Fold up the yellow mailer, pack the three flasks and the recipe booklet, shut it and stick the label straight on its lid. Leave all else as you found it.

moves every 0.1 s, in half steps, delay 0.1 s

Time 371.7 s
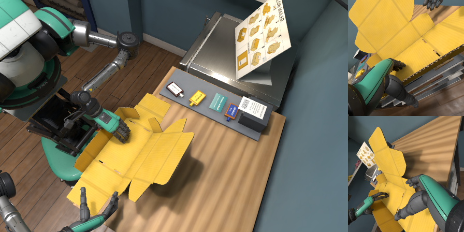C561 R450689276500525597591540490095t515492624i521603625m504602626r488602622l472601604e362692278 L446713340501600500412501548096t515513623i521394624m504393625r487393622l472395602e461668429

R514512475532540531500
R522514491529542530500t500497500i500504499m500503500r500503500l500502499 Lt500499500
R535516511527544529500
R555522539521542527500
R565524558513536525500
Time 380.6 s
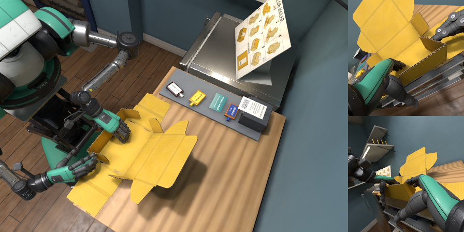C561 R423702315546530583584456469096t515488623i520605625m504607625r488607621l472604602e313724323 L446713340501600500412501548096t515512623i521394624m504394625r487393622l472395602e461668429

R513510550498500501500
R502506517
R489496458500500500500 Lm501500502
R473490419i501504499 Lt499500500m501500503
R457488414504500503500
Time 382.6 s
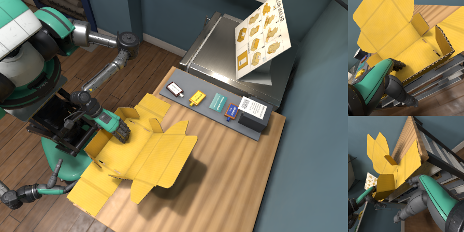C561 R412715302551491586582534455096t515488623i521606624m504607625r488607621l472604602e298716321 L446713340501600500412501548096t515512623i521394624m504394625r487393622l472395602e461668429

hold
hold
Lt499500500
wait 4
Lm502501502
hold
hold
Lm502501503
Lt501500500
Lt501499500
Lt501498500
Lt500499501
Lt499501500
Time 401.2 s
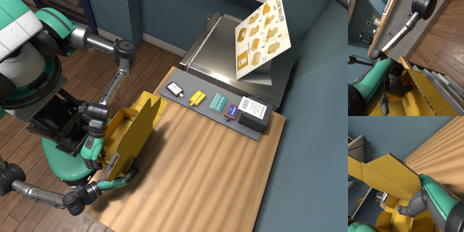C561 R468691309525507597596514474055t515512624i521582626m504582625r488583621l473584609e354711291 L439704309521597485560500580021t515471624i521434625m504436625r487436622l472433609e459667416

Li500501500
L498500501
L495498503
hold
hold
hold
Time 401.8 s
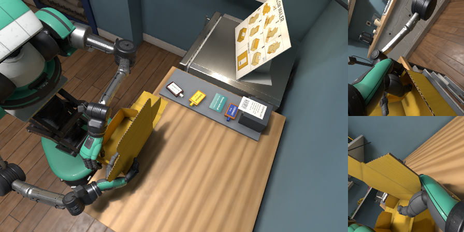C561 R468691309525507597596514474055t515512624i521582626m504582625r488583621l473584609e354711291 L438704310521597485560500580020t515471624i521436625m504435625r487435622l472433609e459667416

hold
L498500501e494534497
Le485562492
Le480566488
L501500502e476562485
Le471562484
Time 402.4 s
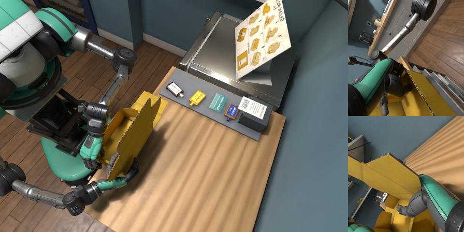C561 R468691309525507597596514474055t515512624i521582626m504582625r488583621l473584609e354711291 L438703310521597485560500580020t515471624i521436625m504435625r487435622l472433609e457677414

Le476544485
L500500500
hold
hold
hold
R495504482500492500500t500496500i500503500m500504500r500503500l501501501 L498476501t500503500i500497500m500497500r500497500l500497500
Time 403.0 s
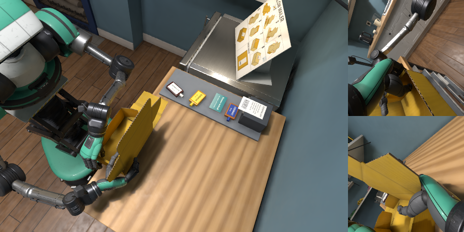C561 R468691309525507597596514474055t515512624i521582626m504582625r488583621l473584609e354711291 L438704310521597485560500580020t515471624i521436625m504435625r487435622l472433609e452686412

R487506459500486500500t500497500i500502500m500503500r500502500l500503500 L499452503
R475504436500488500500t500495500i500504500m500505500r500504500l500504500 L499444503t500506500i500494500m500494500r500494500l500494500
R465504421500492500500i500503500 L502446508501498502500t500503500i500498500m500498500r500498500l500498500
R457502414500498500500m500502500l500502500 L508450523503490505500t500507500i500493500m500493500r500494500l500493500
R451500415497500499500l500501500 L514454544505482509500t500502500i500498500m500498500r500498500l500498500
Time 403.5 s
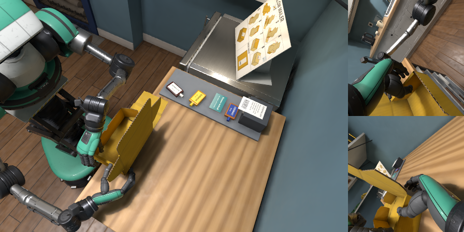C561 R463692296517506598597514482064t515508624i521586626m504587625r488586622l473588609e356707288 L439693311521597485559500581030t515476624i521431625m504430625r487430622l472428609e454681410

R433492442490492498500 L523460569506472515500t500507500i500493500m500493500r500493500l500493500
R418482478480480497500 L531464588509466520500t500502500i500498500m500498500r500498500l500498500
R413476507470472495500 L533466596509462522500t500507500i500493500m500493500r500493500l500493500
R418472525465466494500 L531468597509462522500t500502500i500498500m500498500r500498500l500498500
R445470538461464491500e490470476 L530476595508462528500t500507500i500493500m500493500r500493500l500494500
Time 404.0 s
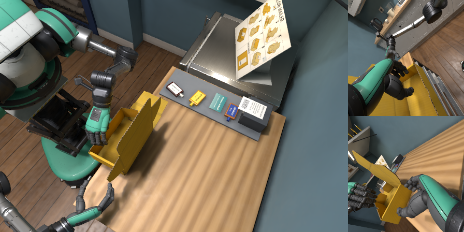C561 R444690284506520598599510492065t515507624i521587626m504587625r488587621l473589609e347703281 L445682330509599495536502593043t515482624i521424625m504424625r487424622l472421609e458680423

R476470544459462490500 L527488594504462534500t500502500i500498500m500499500r500498500l500499500
R495470550458460488500 L525500595503462539500t500507500i500494500m500494500r500493500l500494500
R500470552457462487500 L523506594503462544500t500502500i500499500m500498500r500499500l500498500
R501468554457464487500 L520510593499462546500t500507500i500494500m500493500r500494500l500494499
R501470554458464484500i500501500m500501500r500501500l500501500 L517512593499462546500t500502500i500498500m500498500r500499500l500499500
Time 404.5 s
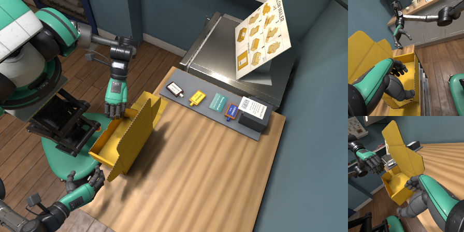C561 R435684295479556580597503524065t515507624i521587626m504587625r488587621l473589609e351695276 L451679356478597496499504600057t515489624i521417625m504417625r487416622l472414609e456685447

R506474558460462480500 L516514594499462546500t500507500i500493500m500494500r500493500l500495499
R514480561461464478500t500498500i500502500m500502500r500502500l500502500 L517514593497462547500t500502500i500498500m500498500r500498500l500498500
R524488567469466471500 L514520586497462545500t500507500i500493500m500493500r500493500l500496499
R533498571475468466500t500498500i500502500r500502500 L509524577494464544500t500502500i500498500m500498500r500498500
R537504571479470461500t500497500i500502500m500502500r500503500l499503499 L501532563492468540500t500507500i500493500m500493500r501493500l500494498e416534560
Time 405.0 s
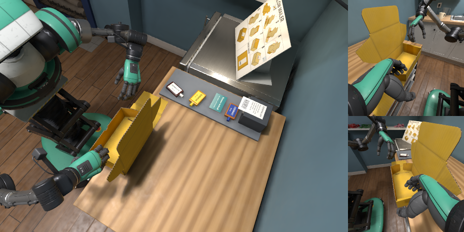C561 R438679310472585545584499554068t515505624i521588626m504589625r488589622l473590609e364689277 L454682380444580479463499593069t515495625i521411625m504411625r487410622l472409608e441689476

R541506569483472459500t500499500i499500500m501500500r500501500l499502500 L496540552489468540500t500507500i500494500m500497500r501496500e410562532
R542508571484470461500t500497500i500503500m500503500r500503500l499504499 L489550544485466540500m500494500r500494500l500495498e397572518
R544510574483468459500t500499500i500501500m500501500r499500500l500501500 L485558540483466541500t500505500i500495500m500498500e381572511
R546510578485470458500t500495500i500505500m500506500r500505500l500504498 L481564537481464542500t500504500i500495500m500493500r500494500l500496498
R546514578488472461500t500498500i500501500m500501500r500501500l500501500 L477568533479464541500t500504500i500496500m500498500r500497500l500498499
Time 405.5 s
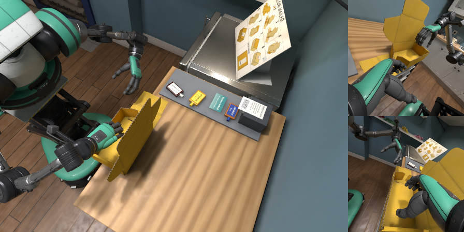C561 R450682329497597523561483578074t515503624i521591626m504591625r488592622l472593608e374691284 L452693393431552450437490577087t515505625i521402625m504403625r487402622l472402606e414703486

R542516571496480471500t500495500i500505500m500505500r500506500l500505498 L474568527478464539500t500504499i500496499m500493500r500494500l500495498
R538518559503490485500i500503500m500501500r500501500l500501500 L475568525479464538500t500501500i499500500m500498500r500498500l500498499
R536518551508496494500t500494500i500506500m500506500r500506500l500504498 L477568512479464541500t500503499i500497499m500494500r500495500l499496498
R533518546510498497500i500505500m500501500r500503500l500502499 L481568494478464539500
R532518544512498498500t500495500i500505500m500506500r500506500l500505498 L497558472479468534500l500498499
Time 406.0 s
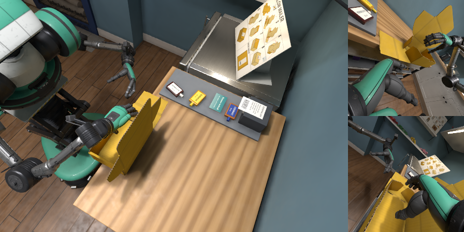C561 R462686347515597521543474587085t515496624i521597626m504596625r487597622l472597606e382694293 L446709399442513419419476554096t515510624i521398625m504397625r487396622l472397603e377713480

R530520543513498500500t500496500i500504499m500503500r500504500 L518542452484476525500
R525532534509500500500t500496499i500503499m500507500r500506500l500505497 L539522450490486515500
R517548523506500499500t500496499i500504499m500506500r500505500l500504498 L552506461497494506500
R507558510 L544498477
R498560501
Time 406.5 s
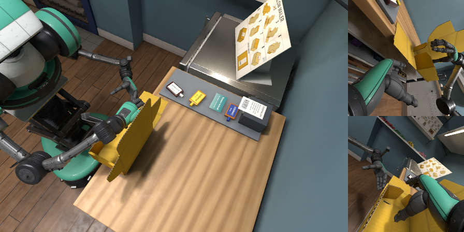C561 R469692357515594530542467585096t515490624i521601626m504603626r487604622l472602603e385698300 L451718389458491410416466542096t515512623i521394624m504394625r487393622l472396602e373719470

R495552496
R494540494
R497526495
hold
Rt501500500 L502500499
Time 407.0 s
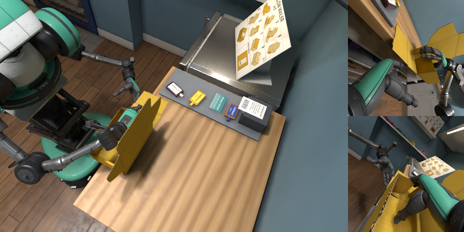C561 R469705357515594531541465584096t515488623i521606624m504606626r487607622l472605602e380703300 L455718387458492409416466542096t515512623i521394624m504394625r487393622l472396602e376720470

Rl499500500
hold
Ri500499501
Rl499499501
R498510496t500503501i500498501
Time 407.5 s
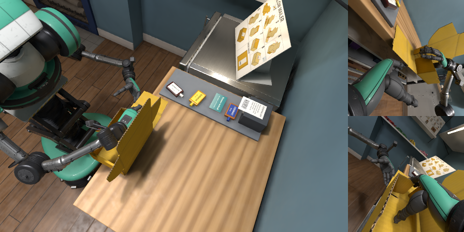C561 R469705357516594531541466584096t515488623i521607624m504606626r487607622l472605602e380703300 L455718387458492409416466542096t515512623i521394624m504394625r487393622l472396602e376720470

R496512493t500508502i500497501m500499500r500494500
R495514491t500510503i500496501m500498500
R497516490t500510503i500495502m500496500r500495500
R498516492t501509502r500497500
R499518494
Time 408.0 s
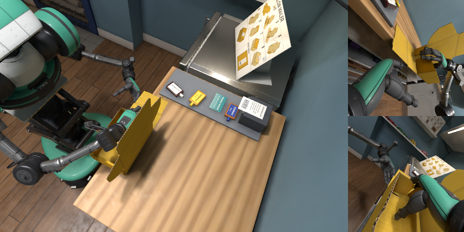C561 R468706355515594530541467585093t515495625i520602625m504603625r487601622l473606601e380703300 L455718387458492409416466542096t515512623i521394624m504394625r487393622l472396602e376720470

R499518494504500503500
R498516492r500499500
R498518492l499498501 L502494499
R498518492 L501476497
R498520492 L500460496
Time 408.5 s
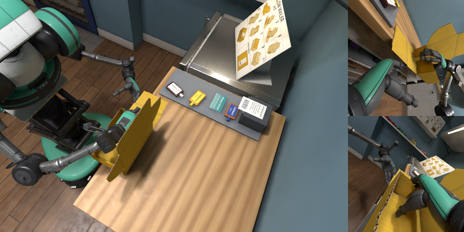C561 R467706354515594530541466585086t514500626i520601626m504602626r488599622l473605602e379703299 L455716387458492409416466542096t515512623i521394624m504394625r487393622l472396602e376720470

R498522492 L501450493505500497500
R498524492t501500500i500498501m500499500r500499500 L502444490508504494500
R498524492 L505444488507510487500
R498524492 L509450484506516481500
R500526491m500499500 L516460475506520477500
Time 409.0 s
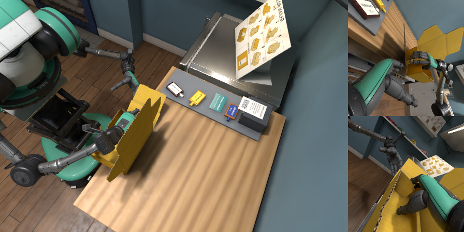C561 R466706352515594530541467585079t514506627i520598627m504601625r488598622l473605601e378703298 L455703385454500411416470544096t515512623i520394624m504394625r487393622l472396602e382718474

R500526491 L522472468503522476500
R498526492 L529482460501522477500i502500500
R498528492 L529490453504524478500i502500500
Rr500499500 L523496449506524477500i504499500
R503528501m500501500 L512500451505522479500i505497499
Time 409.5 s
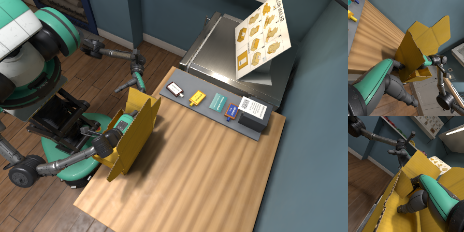C561 R465706350516593532541464584072t515510627i520595627m504598625r488598622l473605602e377704297 L461698377438515423422485560096t515512623i517398625m504394625r487393622l472396602e404718472

Rt500493499i500504499r500499500 L503502467i505494498
Ri501505499m500505500r500498500 L500504491i506491497
R506528515 L512504532493500504500i506488496
R506526515t501494499i501504499m500505500 L528506569488494504500i507487496
R507526512i500502499 L538516589486490503500i506490496
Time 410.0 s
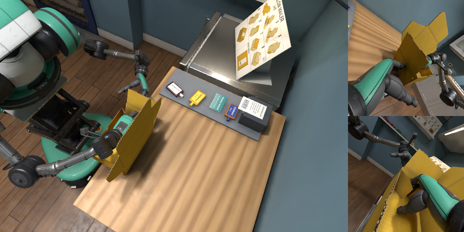C561 R466706350516594532541465584075t514507626i521596627m504598626r488596622l472605602e376704297 L464698378436518425423490563096t515512623i521397625m504394625r487393622l472396602e410717471

R505524509 L534520582488488502500i504493497
R504524507t501500500r500499500 L520514546i500499500
R504522507t501502500 L507506514i497502501
R505522509 Li496502501
R506520511i500499500 L504502500498500501500
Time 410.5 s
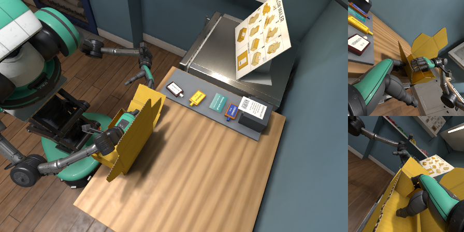C561 R466706352515595529541467585080t514502625i520596627m504598626r488595622l472605601e378703298 L469701391441513420419493558096t515512623i523392623m504394625r487393622l472396602e403718473

R506520511m500499500
R505510509
R505482509r500499500
R505452509
R500430500502500499500t501504500i500499500m500499500r500502500 Li500499500
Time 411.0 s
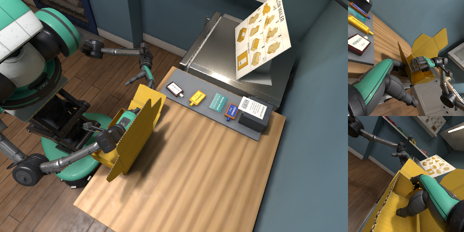C561 R467703354514594530542467585077t515504625i520595627m504597626r488594622l472604602e380702299 L470701391441512420419494558096t515512623i521395624m504394625r487393622l472396602e403718472

R492432484496500502500t500504500i500498500r500499500
R481452456492500506500t500496499i501502499m500497500l500498501
R473472433488498511500t500497499i501500499m500496500r500495500l500494504
R470486426485498515500m500495500l500492504
R470498430483498520500t500502500i500494500m500495500r500495500
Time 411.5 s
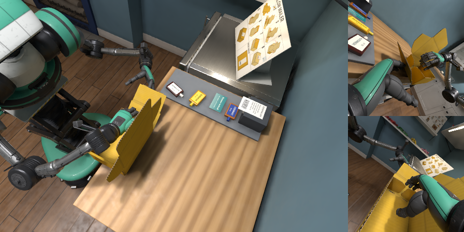C561 R463690343508597523542475587075t515504625i521595626m504593626r488592622l472601604e382695294 L470701391441512420419494558096t515512623i521394624m504394625r487393622l472396602e403718472

R474520437484498529500t500504500i500496500m500495500r500496500l500495503
R478542446486498537500i500493500m500495500r500495500l500493503
R483558450484498542500t500503500i500497500m500495500r500495500l500490503
R486564456486500541500t500503500i500496500m500495500r500495500l501491502
R488560468489500531500t500503500i500496500m500495500r500497500
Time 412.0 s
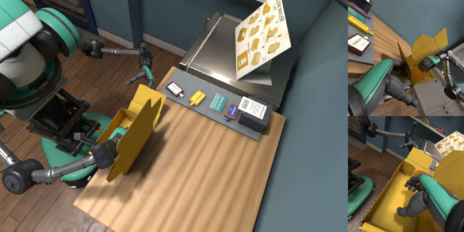C561 R456700327477597509544502590064t515508625i521587626m504586626r488584622l472588609e383688289 L470701391441512420419494558096t515512623i521394624m504394625r487393622l472396602e403718472

R490552481492498520500t500503500l500498500
R495540491i500496500
R499530498t500508499i500496499m500497499
R499528498t501516498i500493499m500496499
Rt500499500i499500500m500502500
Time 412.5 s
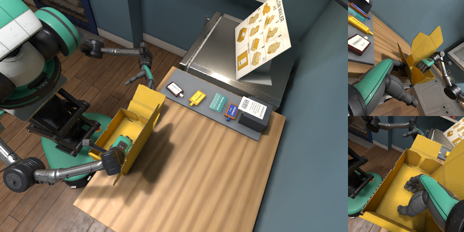C561 R454708324468594505543510590051t515515624i521581625m504580625r489580620l473584609e384688291 L470701392441512420419494558096t515512623i521394624m504394625r487393622l472396602e403718472

R497524495497502506500i500502500m499503501r498503502
hold
Rm499504501
Rt500499500m499504502r497503503
Rr497504503
Rm499505502r496504503 L504502495
Rr496505503 L506502494
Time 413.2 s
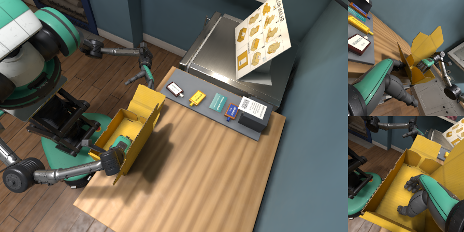C561 R454708323469595506543509590054t515512624i521582625m504580625r489580620l473584609e383689290 L470701392441512420419494558096t515512623i521394624m504394625r487393622l472396602e403718472

Rm499505501r495505503
Rm499505501r495506503
Rm499505501r495506503
Rm499505501
Rr495507503
hold
Rm500503501
Rr495508502
Rm501502500r494508502
Rr494509502
hold
Rm500500499r494510502
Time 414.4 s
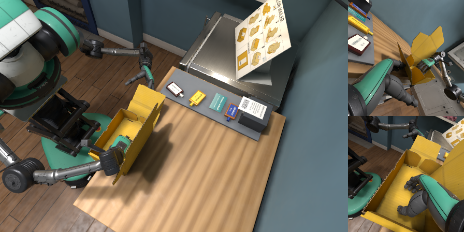C561 R454708323469595506543509590057t515512624i521582625m504585626r488581622l473584609e383689290 L470701391441512420419494558096t515512623i521394624m504394625r487393622l472396602e404718472

Rm500498500
Rm500497500
Rr494511501
hold
hold
Rr493511502
hold
Rr493512502
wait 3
Rr494513502
Li500501500
hold
Li500500501
Rr493514502
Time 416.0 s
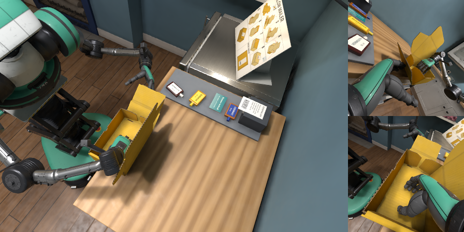C561 R454708323469595506543509590055t515512624i521582625m504582626r488581621l473584609e383689290 L470701391441512420419494558096t515512623i521395624m504394625r487393622l472396602e404718472

hold
L505502497501500502500
L510492477498502501500
L521476437492508502500i500498499
Rr494514502 L546468424492508502500
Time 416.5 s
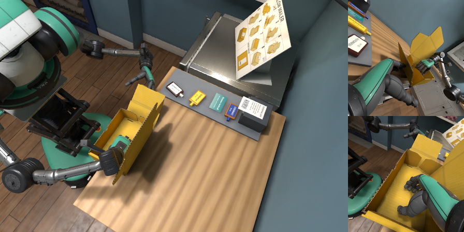C561 R453708323469595506543509590055t515512624i521582625m504582626r487582621l473584609e383689290 L471699388440511421420495560096t515512623i521396625m504394625r487393622l472396602e405718471

L577472436497502504500i500497499
Rr494515502 L594476450505494504500i501495498
L596472451508488502500
L582470445510486502500t501499500i501497499m500501500r500501500l500501501
L562470438511484503500i501498499
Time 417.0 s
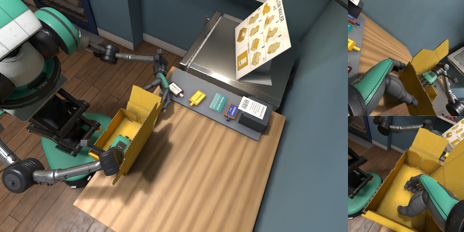C561 R454708323469595506543509590055t515512624i521582625m504582626r488582622l473584609e383689290 L491691372441510420419492558096t514512623i521396625m504394625r487393622l472396602e427714460

Rr493515501 L533474435507486505500t501496501i500501500m501500500r500504500l500503502
L500480436502490508500t500491503i500505502m500502500
L482486444498492508500t500481504i499509503m500505501r500506500l500504502
L481488456495492507500t501470503i499514504m500508501
Rr493515501 L483492464494492506500t501471501i499514503m500507501r500504500l500502501
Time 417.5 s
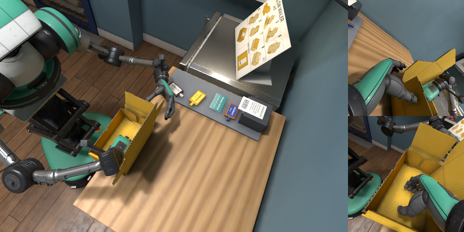C561 R453708323469595506543509590055t515512624i521582625m504582626r487582622l473584609e383689290 L493684356448509415415487551085t514500626i521401626m504398626r488399622l472400605e435711453

L484498465494494506500t502467496i500516502m500508500
Rr493516501 L483506464496496505500t501484497i500508500r500502500l500501501
L484516461t500520498i501500497m500509499r500510500l500509504
L483526459498502501500t499532499i500492497
L482536457500508500500t498534497i500494497m500504499l500506502
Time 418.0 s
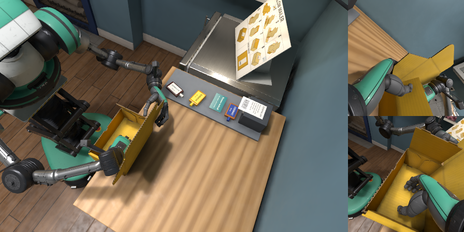C561 R454708323469595506543509590055t515512624i521582625m504582626r488582622l473584609e383689290 L487684347451504413414487548051t516479625i521416627m504410626r488408622l472406608e432714450

L486540460502512499500t498519497i500501499m500504500r500505500l499501500
Rr493516500 L485542463504518498500t497509498
L489544470504522498500t497493501m500505500r500504500l500502500
L490546476505528497500t497495502i500501500m500501500r500504500l500503500
L493536483504524498500t497484503i500505500m500502500l500502499
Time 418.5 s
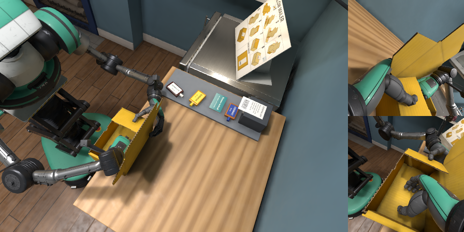C561 R453708323469595506543509590055t515512624i521582625m504582626r487583621l473584609e383689290 L482694339438506422422486561070t518501623i521415626m504416625r488415622l473415610e432716443

Lt499472500i500513499m500506499
Lt499458494i500520497m500510498
Lt499461491i499519497m500512498r500504500l499501499
Rr494515502 Lt498475492i499519496m500514498r500507500l500507500
Lt496495498i500515497m500511499r500512500l500512500
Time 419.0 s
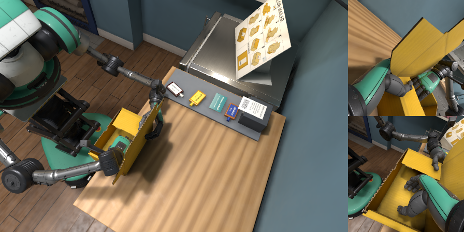C561 R453708323469595506544509590055t515512624i521582625m504582626r487583621l473584609e383689290 L481697337432507427427486567019t521461620i521428625m504426624r488420622l473417609e434714440

Lt495508503i500509499m500508500r500515500l500516500
Lt494517505i500503500m500504500
Lt494517504i500500501m500502500r500502499l500506500
R494506497497502506500e494494489 L501508502498502501500t495513503r500504498l500501500
R481474490496502500500t500499500i500501501m500501500r493516501l500501500e481480469 L501508502
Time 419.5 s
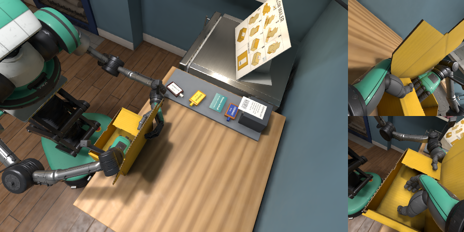C561 R453708323469595506543509590055t515512624i521582625m504582626r487583622l473584609e383689290 L481697337432508427427486567027t520473623i521432625m504430625r487429623l472432609e434714440

R478444498495500482500t500498500i500503501m500502500r495515500l500503500e470478461 Lt495505501r500501499
R481422512495498464500t500499500i500501500m500501500r502498500l500501500e464484467 Lt495501500i500502500m500503500r500501500
R483420520495498453500t500496500i500503500m500504500r505493500l500503500
R489422522496498450500t500498500i500501500m500501500r505490500l500501500 Lr500501500
R502434542499500455500t500494500i500505500m500505500r503496499l500504499
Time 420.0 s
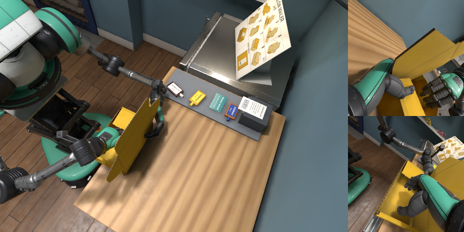C561 R449691325498600501544500590061t515509624i521585626m504585626r485593623l472588609e375685281 L481697337432508428427486567032t520479624i521433626m504431626r487430622l472433609e434714440

R517450570502500465500t500499500i500501500m500501500r502496499l500501500
R527466590502500474500t500494500i500506500m500506500r501502499l500504499
R534478598504502482500t500499500i500502500m500502500r500500499l500501500
R537486600504502486500t500494500i500506500m500506500r500506500l500505498
R536486598503500485500
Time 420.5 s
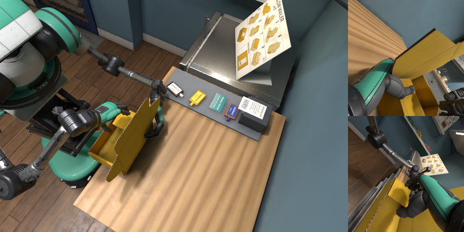C561 R456680346524597503543487589071t515504625i521590626m504590626r487590621l472591608e378686284 L481697337432508428427486567031t520479624i521433626m504432626r487431622l472433609e434714440

R526490570503500489500
R511496530
hold
R499502498
hold
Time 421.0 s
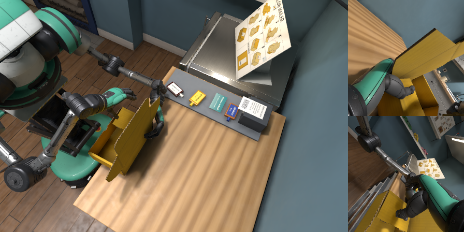C561 R460678358530595504543483589079t515500625i521593626m504593626r488595622l473594607e386686291 L481697337432508428427486567032t520479624i521433626m504432626r487431622l472433609e434714440

R500524500
R498556501500502500500m500499500l500499500
R496570502495502503500t500501500m500500499r500497500
R496564502488500507500t501509501i500496501m500498500r500494500l500497501
R501552502483500507500t500502500i500498500m500497500r500498500
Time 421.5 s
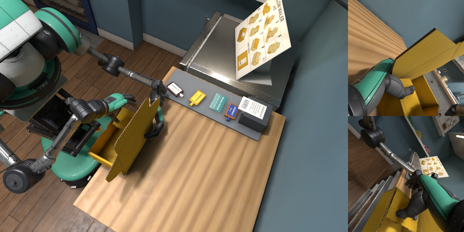C561 R459689358529596502543485589078t515500625i521593626m504593625r488593622l473591609e382690290 L481697337432508428427486567032t520479624i521433626m504432626r487431622l472433609e434714440

R504540503485500506500t500503499i500496499m500495500r500496500l499499500
R504532503488500507500t500501499i500494499m500495500r500496500l499499500
R505530502489500506500t500504500i500497500m500495500l499498500
R507528505493500504500t500506500i500495500m500495500r500495500l499500499
R507524505t500506500i500495500m500495500r500495500l499500499
